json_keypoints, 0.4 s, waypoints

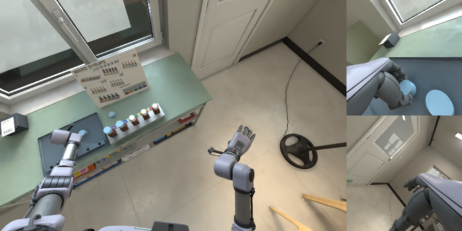R 390 -304 244, 37 -38 -85, 75 -42 52, 96, tips 15 -12 123, 26 105 124, 5 106 125, -16 106 122, -40 102 103. L 326 714 33, 0 0 -100, -10 -100 0, 34, tips 15 -22 124, 23 -71 125, 5 -71 125, -12 -41 59, -27 -38 54. Base. Camera 216 6 916, 36 4 -93, 10 -99 0
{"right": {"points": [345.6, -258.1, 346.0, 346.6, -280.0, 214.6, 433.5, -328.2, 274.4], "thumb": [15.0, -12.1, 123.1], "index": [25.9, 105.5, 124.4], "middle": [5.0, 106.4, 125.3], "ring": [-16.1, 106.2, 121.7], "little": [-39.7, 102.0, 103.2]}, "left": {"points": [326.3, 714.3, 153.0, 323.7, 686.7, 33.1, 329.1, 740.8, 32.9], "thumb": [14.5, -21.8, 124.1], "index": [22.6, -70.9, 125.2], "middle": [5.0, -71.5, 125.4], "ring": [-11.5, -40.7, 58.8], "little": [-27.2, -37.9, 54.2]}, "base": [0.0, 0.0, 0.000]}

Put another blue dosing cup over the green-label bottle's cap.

{"right": {"points": [345.5, -257.9, 346.0, 346.4, -279.8, 214.5, 433.3, -328.0, 274.3], "thumb": [15.0, -12.0, 123.1], "index": [25.9, 105.4, 124.4], "ring": [-16.1, 106.2, 121.8]}, "left": {"points": [328.2, 709.3, 238.0, 326.0, 689.5, 118.0, 330.9, 728.9, 118.0], "thumb": [15.5, -35.3, 121.1], "index": [21.7, -65.1, 124.2], "middle": [5.0, -63.9, 123.2], "ring": [-11.5, -41.8, 56.1], "little": [-27.3, -39.2, 51.7]}, "base": [0.1, 0.0, 0.000]}
